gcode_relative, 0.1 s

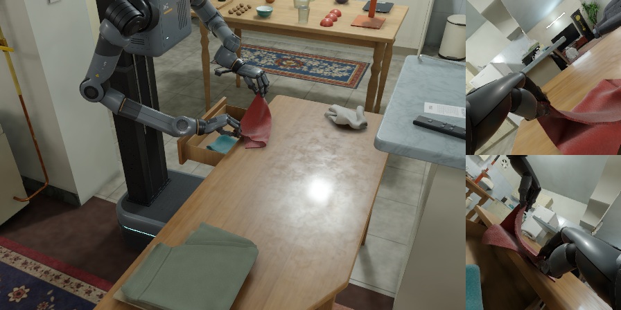R 396 -88 754, 58 38 -72, 59 42 69, 0, tips 17 40 122, 24 56 125, 6 55 123, -13 51 121. L 437 98 842, 47 -7 -88, -87 12 -48, 0, tips 16 -39 124, 24 -53 126, 6 -51 126, -13 -48 121. Base. Camera 946 -1441 1657, -32 76 -57, 93 37 -1

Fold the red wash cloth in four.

T1 G91 G1 X4.2 Y0.0 Z6.8 A0.0 B0.3 C0.4 S0.5
T1 M100 (thumb) 0.0 1.1 -0.1
T1 M100 (index) -1.0 -0.5 0.1
T2 G91 G1 X1.7 Y0.5 Z0.2 A0.0 B-0.6 C0.4 S0.0
